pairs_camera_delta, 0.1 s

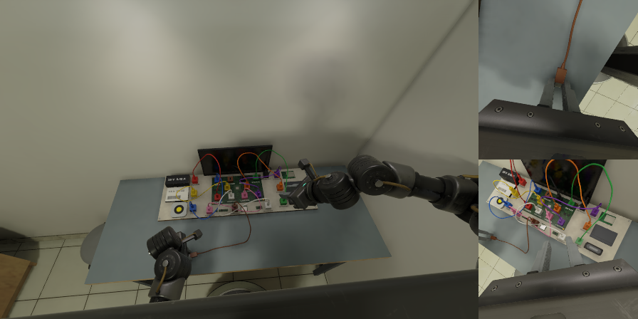R 164 112 678, -41 17 90, 71 -55 43, 29. L -194 368 745, 13 58 80, 28 75 -59, 16. Base. Head -5 52. Camera 826, 0 -62 -79

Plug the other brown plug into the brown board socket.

R: position x=+0 y=+0 z=+0 | L: position x=+0 y=-2 z=-2 rotation rx=-0.1 ry=-0.1 rz=+0.0 grip=-16 | base forward=+0 left=+0 turn_left=+0.0
